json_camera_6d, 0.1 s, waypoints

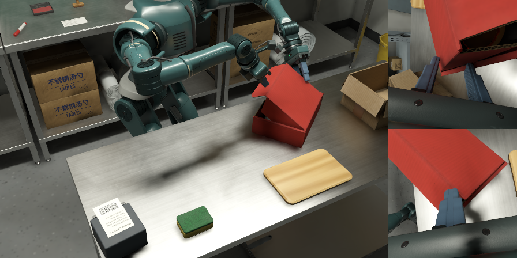R 242 -159 1378, 50 45 74, 48 56 -67, 0. L 426 -192 1571, 23 97 -12, -25 18 95, 41. Base. Camera 994, 0 -76 -65
{"right": {"position": [0.242, -0.159, 1.378], "rotation": [0.718, -0.692, -0.067, 0.481, 0.564, -0.671], "gripper": 0.000}, "left": {"position": [0.426, -0.192, 1.571], "rotation": [-0.939, 0.193, -0.286, -0.253, 0.177, 0.951], "gripper": 0.041}, "base": [0.000, 0.000, 0.000]}

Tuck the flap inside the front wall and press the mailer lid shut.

{"right": {"position": [0.252, -0.204, 1.431], "rotation": [0.766, -0.606, -0.216, 0.286, 0.622, -0.729], "gripper": 0.000}, "left": {"position": [0.424, -0.189, 1.575], "rotation": [-0.936, 0.199, -0.292, -0.257, 0.181, 0.949], "gripper": 0.040}, "base": [0.000, 0.000, 0.000]}
